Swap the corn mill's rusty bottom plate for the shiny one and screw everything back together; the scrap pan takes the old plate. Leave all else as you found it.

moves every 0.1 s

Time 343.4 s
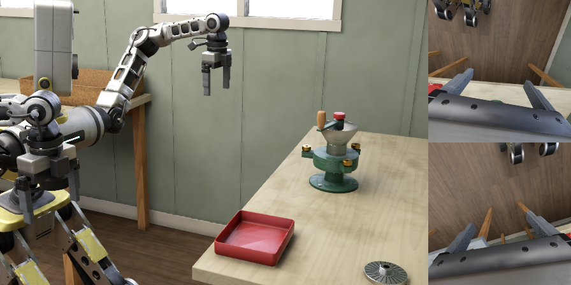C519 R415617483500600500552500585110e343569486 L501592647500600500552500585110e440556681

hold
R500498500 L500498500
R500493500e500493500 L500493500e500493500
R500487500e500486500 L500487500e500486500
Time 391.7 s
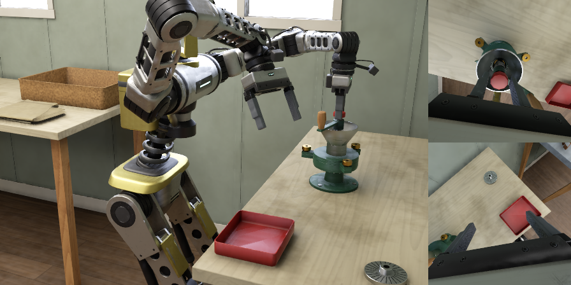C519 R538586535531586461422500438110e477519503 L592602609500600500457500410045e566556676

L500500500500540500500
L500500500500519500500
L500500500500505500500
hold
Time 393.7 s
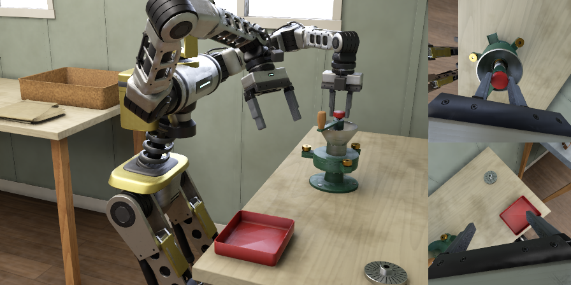C519 R538586535531586461422500438110e477520503 L592602609500600500591500459035e564552676

L500500500500449500500
L500500500500450500500e498493499
L500500500500450500500
L500500500500449500500
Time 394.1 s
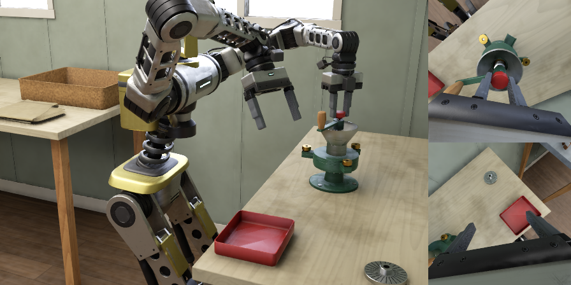C519 R538586535532586461422500438110e477519503 L592602609500600500590500544035e564549676

L500500500500449500500e498493498
L500500500500450500500
L500500500500450500500
L500500500500449500500e498493498
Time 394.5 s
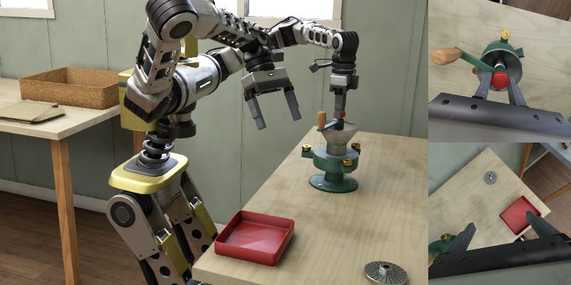C519 R538586535531586461422500438110e477520503 L592602609500600500534500594035e563547675

L500500500500449500500
L500500500500449500500
L500500500500449500500e497492498
L500500500500449500500
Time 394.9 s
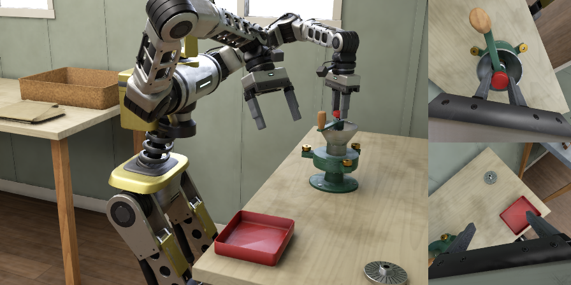C519 R538586535531586461422500438110e477519503 L592602609500600500458500591035e562544675

L500500500500450500500
L500500500500450500500e496491497
L500499500500461500500
L500497500500481500500
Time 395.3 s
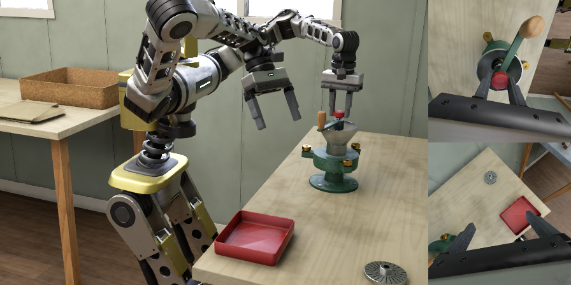C519 R538586535531586461422500438110e477520503 L592601609500600500412500548035e560540674

L500497500
hold
hold
hold
L500493500
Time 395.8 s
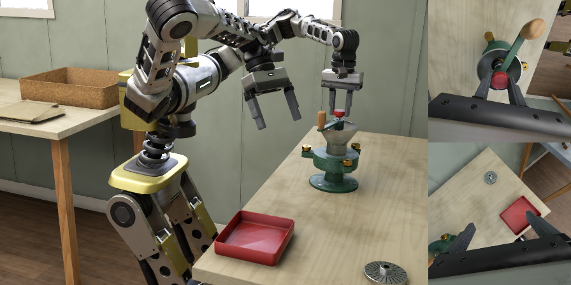C519 R538586535531586461422500438110e477520503 L592601609500600500412500547035e560540674

L500487503
L500489515500502500500
L502497528500504500500
L506510539500508500500
